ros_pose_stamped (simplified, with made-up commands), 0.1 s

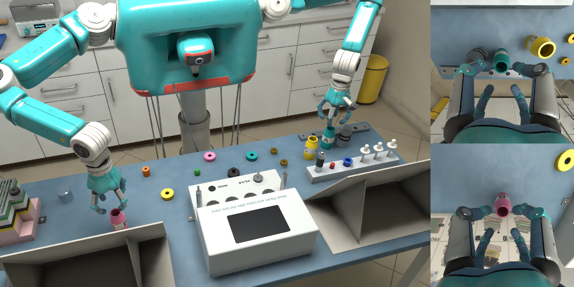R 424 -309 130, 0 0 -100, 71 71 0, 50, tips 0 -32 123, 31 0 123, 0 31 123, -31 0 123. L 243 446 127, 0 0 -100, 71 -71 0, 50, tips 0 32 123, 31 0 123, 0 -32 123, -31 0 123. Base. Camera 1069 -171 838, -74 18 -65, 25 97 -2
right_pose: {position: {x: 0.4240, y: -0.3088, z: 0.1298}, orientation: {x: 0.382, y: 0.924, z: 0.000, w: 0.002}}
right_gripper: {position: 0.0497}
right_thumb: {thumb_x: 0.0000, thumb_y: -0.0318, thumb_z: 0.1230}
right_index: {index_x: 0.0313, index_y: 0.0000, index_z: 0.1234}
right_middle: {middle_x: 0.0000, middle_y: 0.0313, middle_z: 0.1233}
right_ring: {ring_x: -0.0313, ring_y: 0.0000, ring_z: 0.1234}
left_pose: {position: {x: 0.2432, y: 0.4455, z: 0.1272}, orientation: {x: 0.924, y: 0.383, z: 0.002, w: 0.002}}
left_gripper: {position: 0.0500}
left_thumb: {thumb_x: 0.0000, thumb_y: 0.0317, thumb_z: 0.1229}
left_index: {index_x: 0.0312, index_y: 0.0000, index_z: 0.1232}
left_middle: {middle_x: 0.0000, middle_y: -0.0316, middle_z: 0.1233}
left_ring: {ring_x: -0.0312, ring_y: 0.0000, ring_z: 0.1232}
base: {forward: 0.0000, left: 0.0000, turn_left: 0.000}

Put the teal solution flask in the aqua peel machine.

right_pose: {position: {x: 0.4240, y: -0.3089, z: 0.1298}, orientation: {x: 0.382, y: 0.924, z: 0.000, w: 0.002}}
right_gripper: {position: 0.0499}
right_thumb: {thumb_x: 0.0000, thumb_y: -0.0320, thumb_z: 0.1231}
right_index: {index_x: 0.0316, index_y: 0.0000, index_z: 0.1227}
right_middle: {middle_x: 0.0000, middle_y: 0.0316, middle_z: 0.1227}
right_ring: {ring_x: -0.0316, ring_y: 0.0000, ring_z: 0.1227}
left_pose: {position: {x: 0.2438, y: 0.4455, z: 0.1210}, orientation: {x: 0.924, y: 0.383, z: 0.002, w: 0.001}}
left_gripper: {position: 0.0494}
left_index: {index_x: 0.0316, index_y: 0.0000, index_z: 0.1233}
left_middle: {middle_x: 0.0000, middle_y: -0.0314, middle_z: 0.1234}
left_ring: {ring_x: -0.0316, ring_y: 0.0000, ring_z: 0.1233}
base: {forward: 0.0001, left: 0.0000, turn_left: 0.000}
